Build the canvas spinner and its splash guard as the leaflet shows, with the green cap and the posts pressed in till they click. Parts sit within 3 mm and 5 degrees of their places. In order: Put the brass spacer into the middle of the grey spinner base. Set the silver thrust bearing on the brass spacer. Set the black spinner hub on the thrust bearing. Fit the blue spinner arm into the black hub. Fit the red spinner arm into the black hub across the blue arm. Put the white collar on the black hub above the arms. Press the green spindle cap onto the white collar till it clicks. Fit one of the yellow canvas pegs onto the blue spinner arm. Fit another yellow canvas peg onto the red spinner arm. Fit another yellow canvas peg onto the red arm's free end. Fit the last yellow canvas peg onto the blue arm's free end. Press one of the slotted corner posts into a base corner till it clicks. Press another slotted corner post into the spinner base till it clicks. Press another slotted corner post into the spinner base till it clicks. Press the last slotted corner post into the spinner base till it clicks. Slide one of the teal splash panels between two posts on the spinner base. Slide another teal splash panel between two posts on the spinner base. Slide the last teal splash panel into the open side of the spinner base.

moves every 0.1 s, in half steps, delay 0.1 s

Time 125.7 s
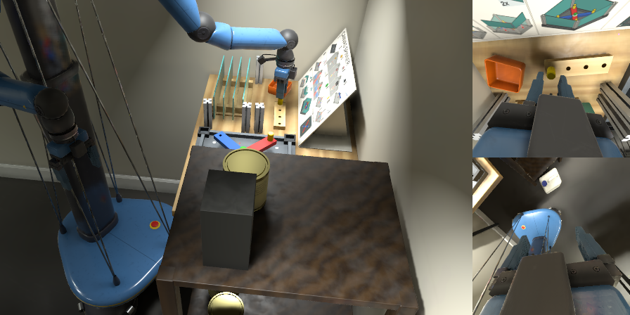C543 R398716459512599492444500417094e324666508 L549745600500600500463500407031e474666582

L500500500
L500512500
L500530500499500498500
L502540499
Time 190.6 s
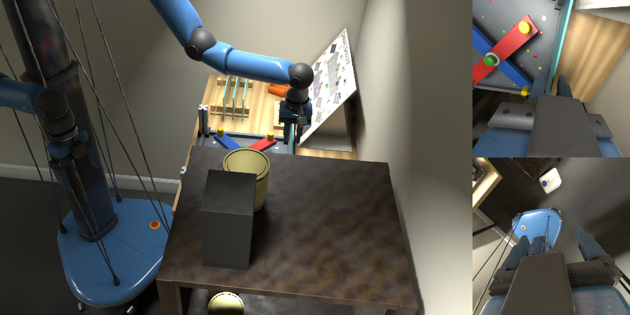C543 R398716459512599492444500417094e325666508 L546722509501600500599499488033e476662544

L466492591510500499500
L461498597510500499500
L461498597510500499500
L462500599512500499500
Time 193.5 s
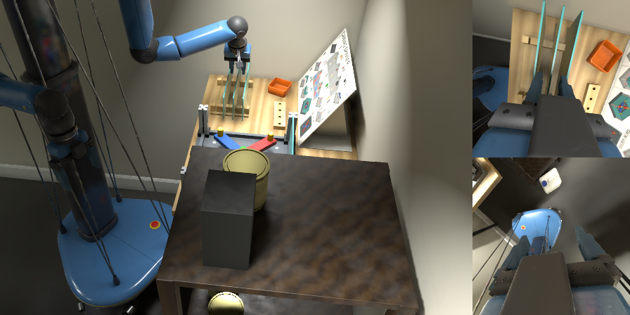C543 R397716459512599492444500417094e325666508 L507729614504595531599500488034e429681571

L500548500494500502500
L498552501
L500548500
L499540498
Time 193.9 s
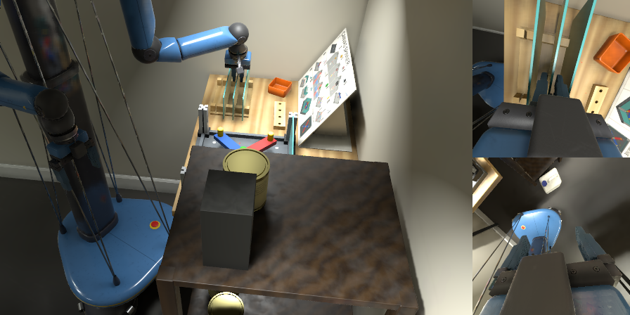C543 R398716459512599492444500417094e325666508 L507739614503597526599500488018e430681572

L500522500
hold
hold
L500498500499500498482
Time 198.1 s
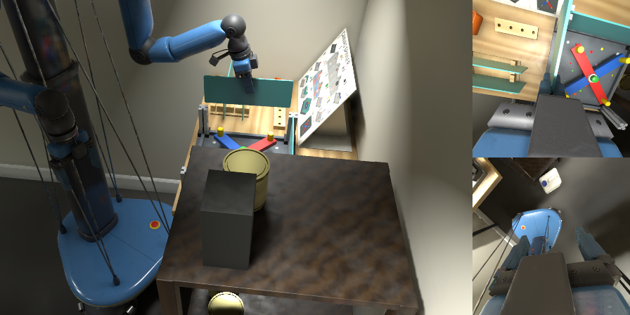C543 R398716459512599492444500417094e325666508 L516708550526597497489500401008e428681569

hold
hold
hold
hold
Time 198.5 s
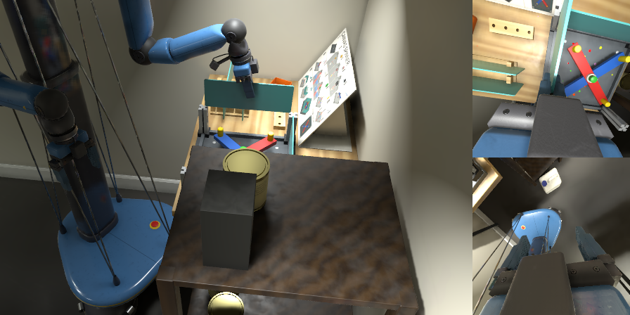C543 R398716459512599492444500417094e325666508 L516710548526597497488500401008e428681569

L500504500
L500508500
L500508500
L500508500
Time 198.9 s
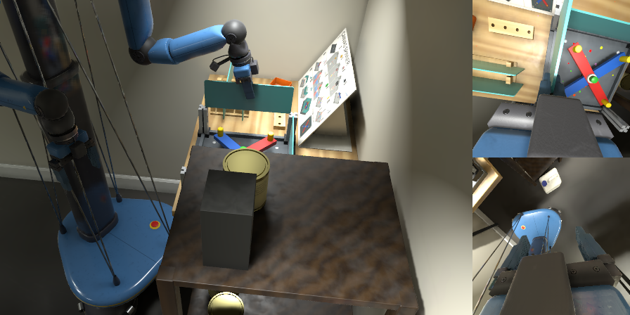C543 R398716459512599492444500417094e325666508 L516711548526597497488500401008e428681569

L500510500
L500510500
L498506501
L498504501
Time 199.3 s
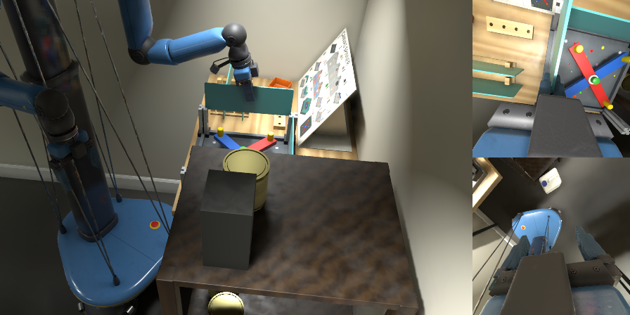C543 R398716459512599492444500417094e325666508 L516714548526597497488500401008e428681570

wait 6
L496500501
hold
hold
L498514501
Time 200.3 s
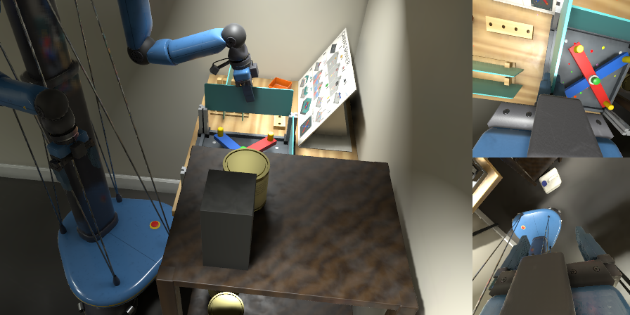C543 R398716459512599492444500417094e325666508 L516714548526596497488500401008e427681570

L498530501
L496542501
L496548501
L496550501
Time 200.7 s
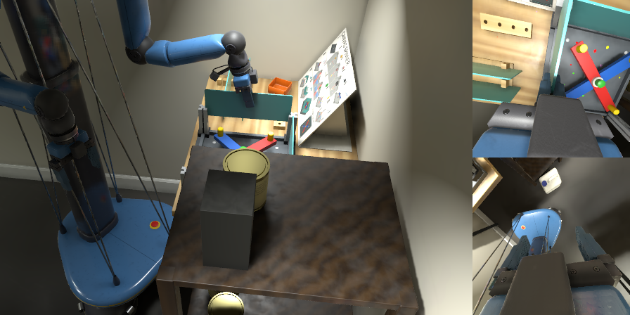C543 R398716459512599492444500417094e325666508 L516721548526596497488500401008e425681570

L496550501
L496550501
L496546501
L496540501
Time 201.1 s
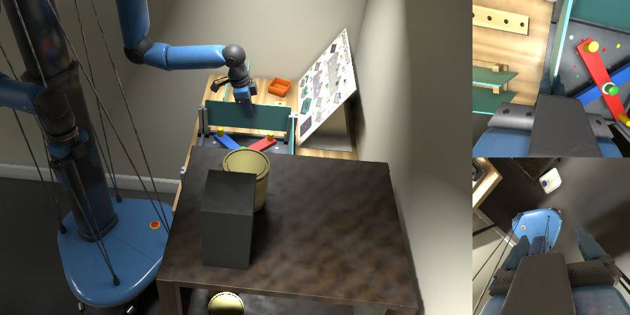C543 R398716459512599492444500417094e325666508 L516732548526597497488500401008e424681570

L496530501
L496516501
hold
hold
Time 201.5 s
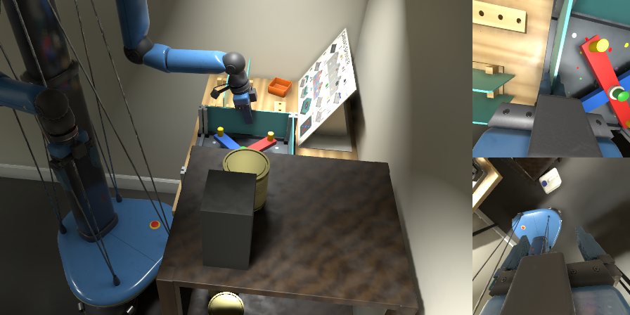C543 R398716459512599492444500417094e325666508 L516738548526597497488500401008e424681571

L498498501
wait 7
L498498501500500500510
hold
hold
hold
L500500500
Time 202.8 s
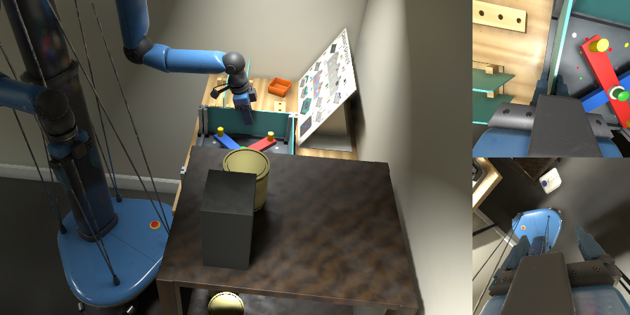C543 R398716459512599492444500417094e325666508 L516737548526597497488500401018e424681571

L500482500
L500454500
L499434504
L498424509500498500511
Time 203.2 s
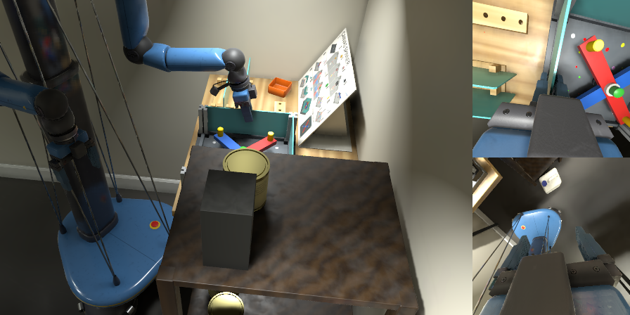C543 R398716459512599492444500417094e325666508 L516733548526597497488500401018e423681571

L495440520500490500500
L490468534500482500516
L489488544499474498500
L490494550499468498500
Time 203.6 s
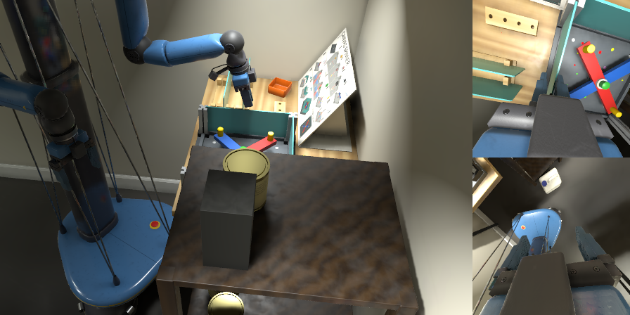C543 R398716459512599492444500417094e325666508 L515720553526596499495500400026e423681571

L488498551501464498500
L486500549501464498500
L488500551501464498500
L488500551501464498500
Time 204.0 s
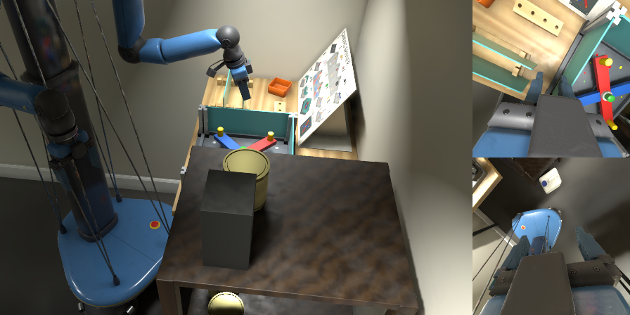C543 R398716459512599492444500417094e325666508 L512720564528596506521500402034e419681571

L486502551501462498500
L486502549501462498500
L486504549501464498500
L486504549501464498500
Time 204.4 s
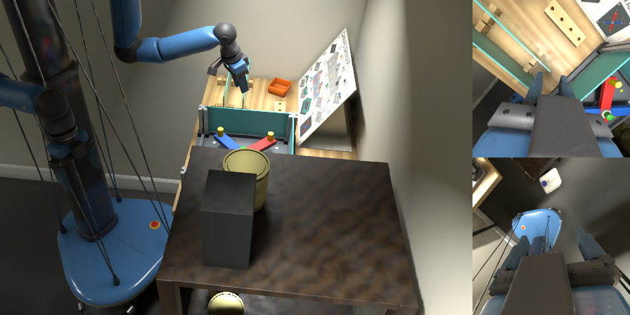C543 R398716459512599492444500417094e325666508 L509720575526595514548500412034e416680570

L486504551502464499500
L486504549502464499500
L486504549502464499500
L486504549504464499500
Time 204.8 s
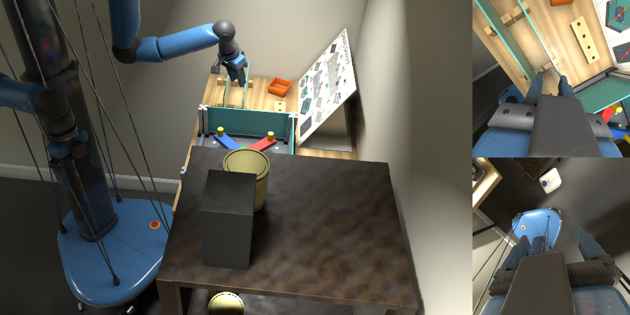C543 R398716459512599492444500417094e325666508 L506721586523595522571499429034e415680569

L486504549503464497500
L484504550501464498500
L484506550502462499500
L486506549504462499500
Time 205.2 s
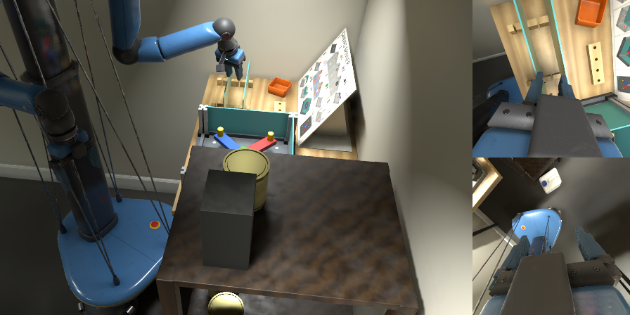C543 R398716459512599492444500417094e325666508 L503722597517594529587499451034e415680568

L484506550504464499500
L484508550502464499500
L484514550502470501500
L486520549502480501500
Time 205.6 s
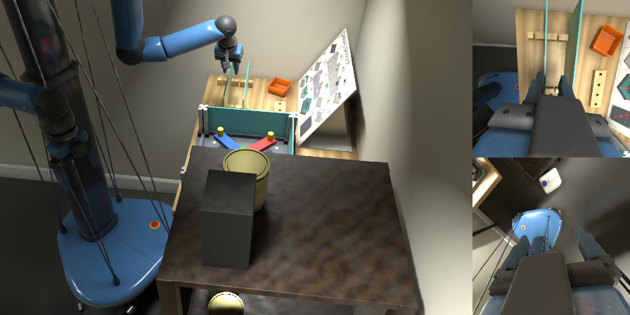C543 R398716459512599492444500417094e325666508 L500724608508594534598499478034e419681568

L489516536502490499500
L496506516
hold
L499500498500500500500
